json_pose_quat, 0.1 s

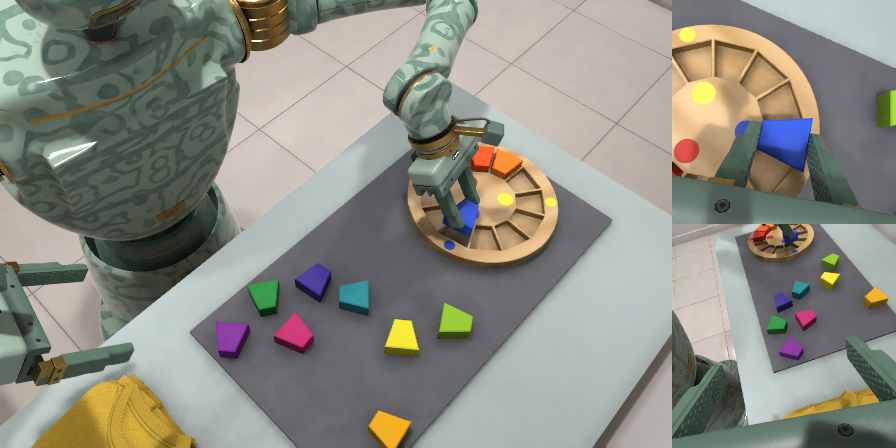R 444 -187 1012, 8 77 -63, 100 -6 5, 110. L 539 322 845, 48 14 -86, 27 -96 0, 43. Base. Camera 825 -171 1600, -43 36 -83, 64 77 0
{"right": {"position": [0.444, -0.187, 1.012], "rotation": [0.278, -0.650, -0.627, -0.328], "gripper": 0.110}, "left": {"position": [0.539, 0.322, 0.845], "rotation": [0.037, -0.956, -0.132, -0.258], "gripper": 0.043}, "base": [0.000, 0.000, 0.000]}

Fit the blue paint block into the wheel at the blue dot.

{"left": {"position": [0.539, 0.322, 0.842], "rotation": [0.037, -0.957, -0.131, -0.258], "gripper": 0.035}, "base": [0.000, 0.000, -0.001]}
